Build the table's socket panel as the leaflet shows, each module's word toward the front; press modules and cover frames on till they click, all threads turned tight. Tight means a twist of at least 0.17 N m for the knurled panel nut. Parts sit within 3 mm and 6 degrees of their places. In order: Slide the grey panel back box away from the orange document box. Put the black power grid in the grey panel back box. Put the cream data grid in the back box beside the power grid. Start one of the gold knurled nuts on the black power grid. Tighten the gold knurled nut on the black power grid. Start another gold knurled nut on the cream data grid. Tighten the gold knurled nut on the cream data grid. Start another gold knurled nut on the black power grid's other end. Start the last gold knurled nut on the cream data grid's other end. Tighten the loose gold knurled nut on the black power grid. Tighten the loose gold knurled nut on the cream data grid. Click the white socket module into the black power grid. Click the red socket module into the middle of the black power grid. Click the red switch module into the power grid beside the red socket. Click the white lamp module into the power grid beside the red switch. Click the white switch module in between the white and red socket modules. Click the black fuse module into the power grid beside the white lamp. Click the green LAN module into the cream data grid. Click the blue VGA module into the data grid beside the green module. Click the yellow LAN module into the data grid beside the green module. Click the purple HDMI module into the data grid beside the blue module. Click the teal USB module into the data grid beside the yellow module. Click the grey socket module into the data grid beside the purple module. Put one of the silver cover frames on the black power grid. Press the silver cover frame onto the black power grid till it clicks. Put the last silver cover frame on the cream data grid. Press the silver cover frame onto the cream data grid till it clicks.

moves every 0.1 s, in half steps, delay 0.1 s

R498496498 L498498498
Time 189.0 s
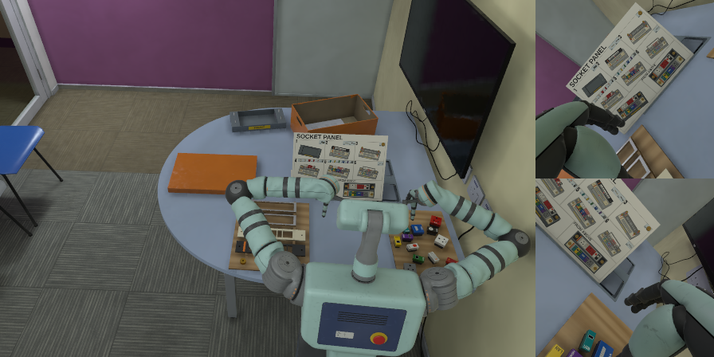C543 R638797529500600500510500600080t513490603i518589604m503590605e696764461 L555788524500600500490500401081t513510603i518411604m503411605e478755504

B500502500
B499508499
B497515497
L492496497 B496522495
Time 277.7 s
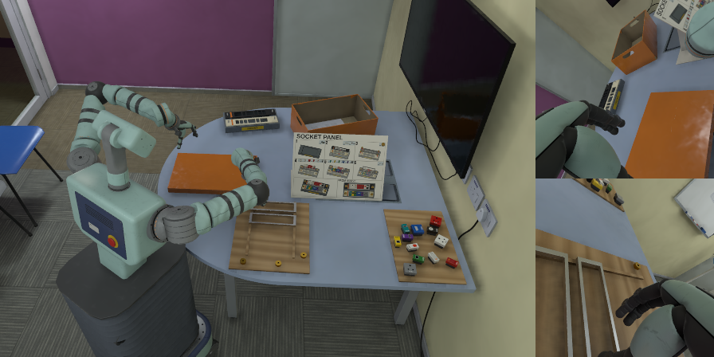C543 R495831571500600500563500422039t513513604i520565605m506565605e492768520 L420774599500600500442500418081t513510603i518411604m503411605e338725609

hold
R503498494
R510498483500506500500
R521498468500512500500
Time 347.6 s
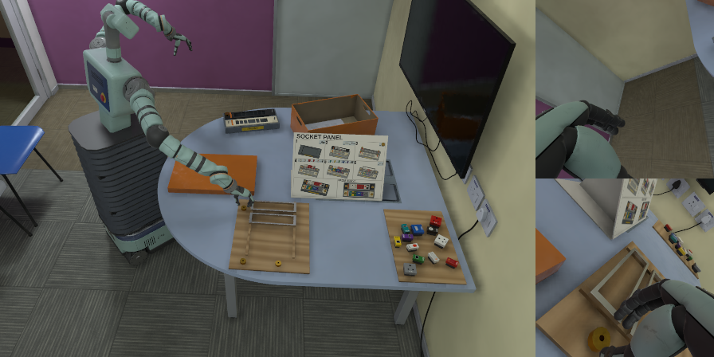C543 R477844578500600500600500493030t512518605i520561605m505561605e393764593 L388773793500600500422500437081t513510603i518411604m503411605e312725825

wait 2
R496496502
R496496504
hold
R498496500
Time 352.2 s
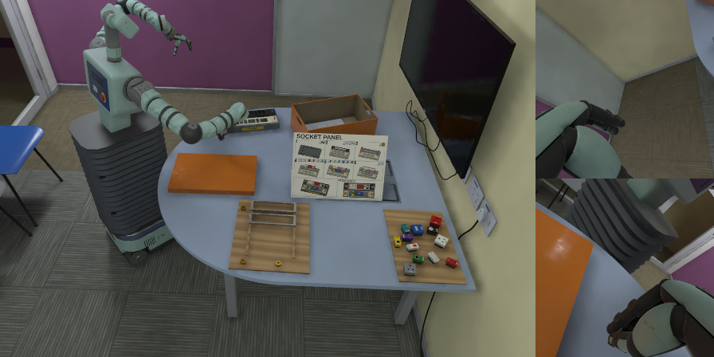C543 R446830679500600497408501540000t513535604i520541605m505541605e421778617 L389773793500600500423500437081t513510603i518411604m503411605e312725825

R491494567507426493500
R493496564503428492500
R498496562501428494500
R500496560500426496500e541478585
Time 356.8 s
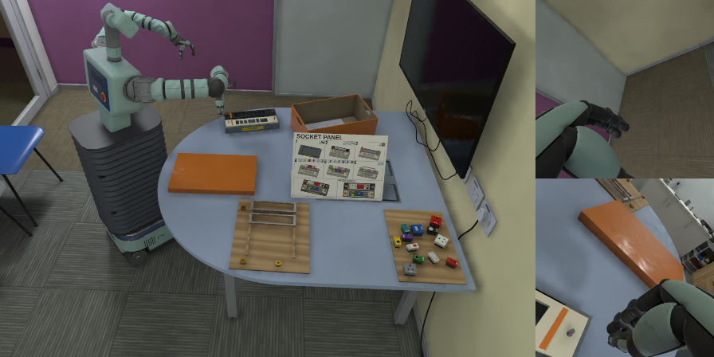C543 R443829728504599509485510402000t513535604i520541605m505541605e442760679 L387798829499600500422499437067t513499605i520421605m505419605e297745833

R471496491508568505500 L495554584t500495500
R471498489508568505500 L495554584t501479499i500511500m500510499
R475498489506564505500 L497556584t500497500i500503500m500504500
R481498490504552504500 L497556582500498498500t500499500i500504500m500505500
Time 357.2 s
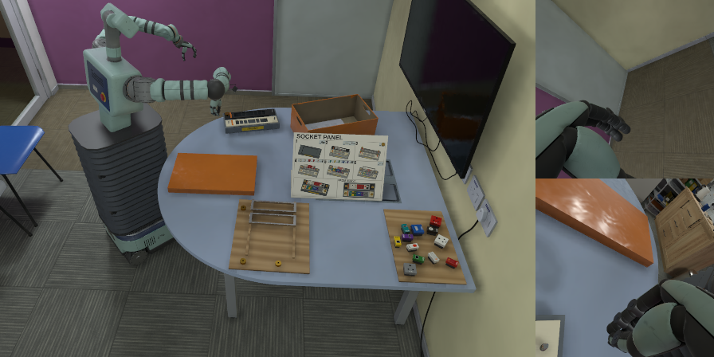C543 R437829726508599512440514421000t513535604i520541605m505541605e443759673 L386811849499600500422499437053t513492605i520427606m505426605e295752834

R485498492502540504500 L495556584t500492499i500505500m500506500
R487498493502536504500 L496554582t501474494i499513499m500513498
R487496491502540504500 L498550576t500499500i500503500m500503500
R483494488501554506500 L498538558i501500500m500500501
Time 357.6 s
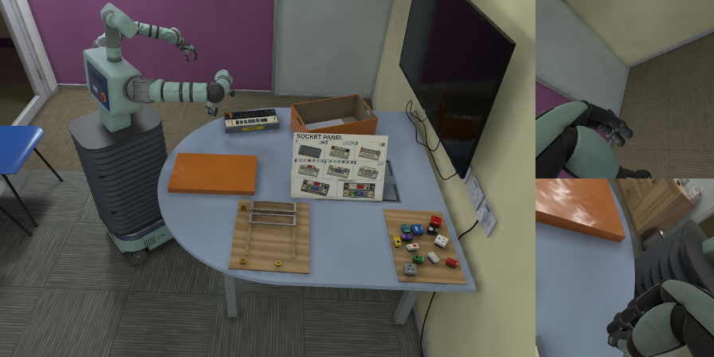C543 R433829725509599511416513447000t513535604i520541605m505541605e443759667 L385824867499600499423499436031t513479604i519435605m505435605e298760834

R479494486503564506500 L498524538t499513502
R479492486503570508500 L500508518
R480490484501572510500
R482486484499572512500
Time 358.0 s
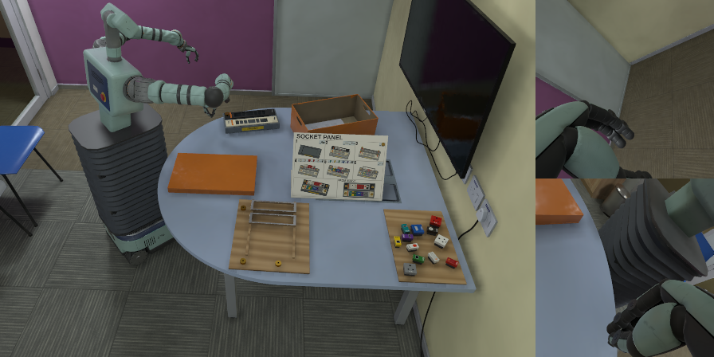C543 R429828723509599508401510491000t513535604i520541605m505541605e442759656 L385831877500600499423499436038t513486605i520435605m505435605e302766834

R481484486499572512500e487482448
R481484488499568512500e485478448
R483486488497562510500e484482456 Le508496501
R487488489497548508500
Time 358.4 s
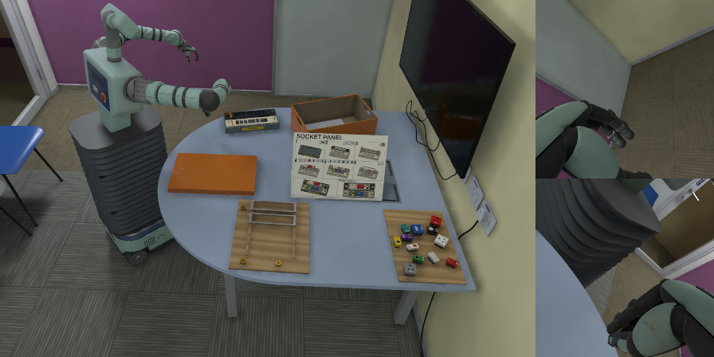C543 R425825720504600503410502543000t513535604i520541605m505541605e439755643 L385831877500600500423500436039t513487605i520435605m505435606e302766834

R491490491499532506500 L498498498
R494494495500516504500
hold
R498498500
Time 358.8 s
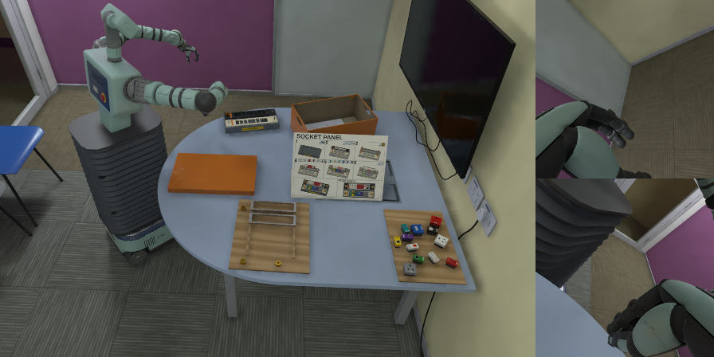C543 R423824718500600500424500565000t513535604i520541605m505541605e437752638 L385831877500600500423500436039t513487605i520435605m505435606e302765834

R498498500500500500500
hold
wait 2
L498494498
L496492498
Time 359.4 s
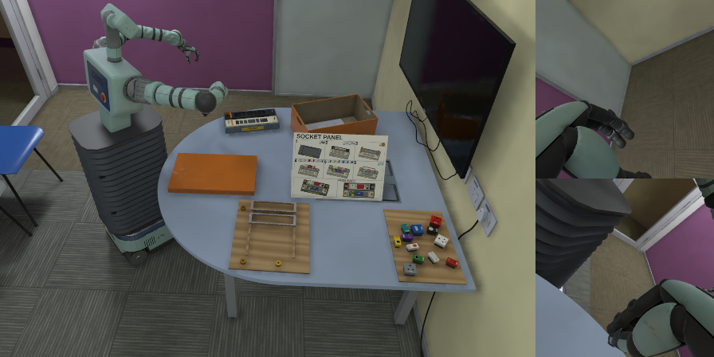C543 R423824718500600500425500566000t513535604i520541605m505541605e437752638 L385831877500600500423500436039t513487605i520435605m505435606e302765834

hold
L498496496
hold
hold
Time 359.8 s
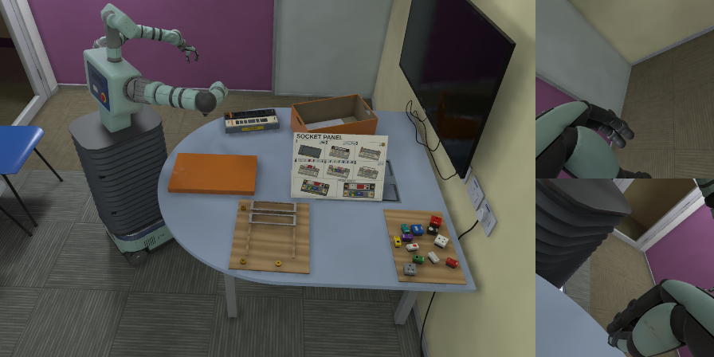C543 R423824718500600500424500566000t513535604i520541605m505541605e437752638 L385831877500600500423500436039t513487605i520435605m505435606e302765834

B500500498
B498498491
B496496480
B493495469
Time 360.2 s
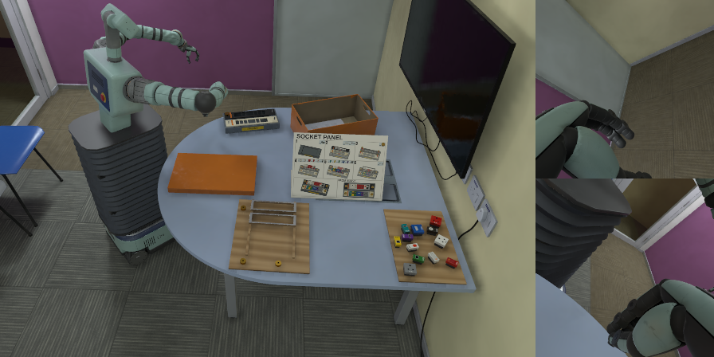C543 R423824717500600500425500566000t513535604i520541605m505541605e436752636 L387831876500600499422500437039t513487605i520435605m505435606e303765834

B491494458
B489492449
B488490441
B486489434
